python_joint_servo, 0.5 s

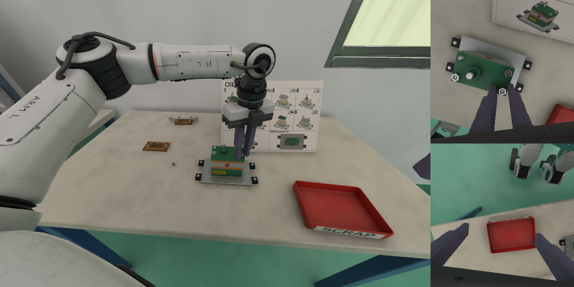R joints 145 47 -116 96 -52 103 -135, 400 -259 273, 0 1 -100, 0 100 1, 128. L joints 111 22 -101 83 -71 90 104, 497 94 120, 0 0 -100, 71 -70 0, 21. Torso joints 298. Base. Head 24 38. Camera 149 35 429, 72 32 -62, 40 -92 0
right.servo_j([2.538, 0.817, -2.030, 1.680, -0.910, 1.793, -2.354])
right.gripper.move(0.128)
left.servo_j([1.932, 0.392, -1.757, 1.452, -1.235, 1.569, 1.819])
left.gripper.move(0.021)
torso.move(0.298)
base.move(0.000, 0.000, 0.000)
head.move(0.414, 0.668)

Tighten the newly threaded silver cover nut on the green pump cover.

left.servo_j([1.979, 0.383, -1.824, 1.453, -1.187, 1.527, 2.637])
left.gripper.move(0.000)
head.move(0.412, 0.667)
